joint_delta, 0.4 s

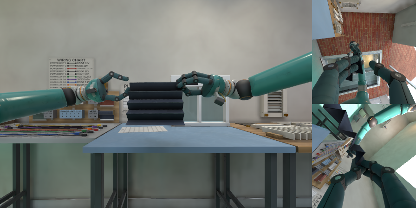R joints 108 66 -92 72 23 69 20, 598 -86 1051, -7 99 8, -77 -10 63, 0, tips 0 -3 143, 12 2 145, -12 3 145. L joints 81 45 -22 54 -30 79 -86, 641 115 1055, -3 -98 20, -10 20 97, 24, tips 0 20 146, 12 -20 147, -12 -21 146. Torso joints 385. Base. Head 0 0. Camera 186 0 982, 100 0 0, 0 -100 0

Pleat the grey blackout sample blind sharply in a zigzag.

R500500500499500500500500t500518490i500482490m500487494 L494457499483537477564486t500492500i500509500m500506500 B500500500
